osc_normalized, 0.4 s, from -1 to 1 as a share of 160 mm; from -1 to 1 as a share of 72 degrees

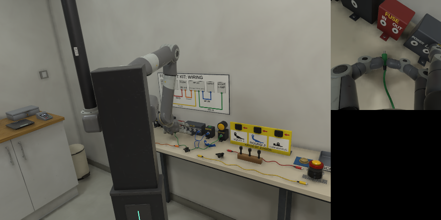R 583 -154 38, 72 -15 -68, -7 -99 15, 5, tips 0 -17 159, 30 99 175, 0 11 160, -30 107 170. Base. Camera -985 -242 733, 95 9 -31, 6 -99 -10

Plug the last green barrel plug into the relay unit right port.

[-0.048, -0.536, 0.210, -0.156, 0.084, -0.232, 1.00, 0.000, 0.009, -0.003, 0.000, -0.052, 0.019, 0.000, -0.019, -0.018, 0.000, -0.038, 0.022, 0.001, 0.000, 0.000]
